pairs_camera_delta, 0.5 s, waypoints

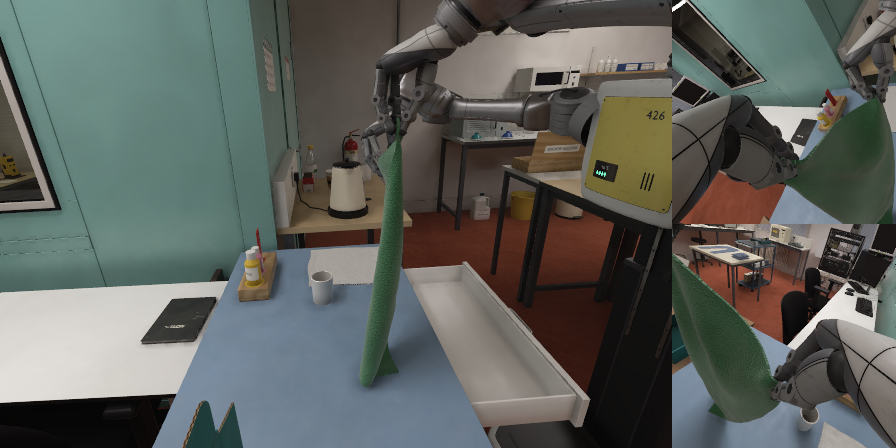R 116 -129 801, 12 99 -2, -96 11 -26, 0, tips 17 44 135, 25 55 136, 5 53 136, -11 51 132. L 102 -165 561, -12 91 40, 81 32 -49, 0, tips 17 -42 135, 25 -54 136, 6 -54 137, -11 -51 132. Base. Camera 1381, -4 -93 -36

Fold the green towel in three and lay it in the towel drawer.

R: position x=-6 y=-61 z=+2 rotation rx=+11.6 ry=+5.0 rz=+11.9 thumb thumb_x=+4 thumb_y=+38 thumb_z=-19 index index_x=-5 index_y=-22 index_z=-10 middle middle_x=+0 middle_y=-11 middle_z=-7 ring ring_x=+0 ring_y=+0 ring_z=+0 | L: position x=+8 y=+13 z=-6 rotation rx=+1.7 ry=-20.3 rz=-5.2 thumb thumb_x=+5 thumb_y=-36 thumb_z=-18 index index_x=-5 index_y=+20 index_z=-10 middle middle_x=-1 middle_y=+13 middle_z=-7 ring ring_x=+0 ring_y=-1 ring_z=+0 | base forward=+0 left=+0 turn_left=+0.0
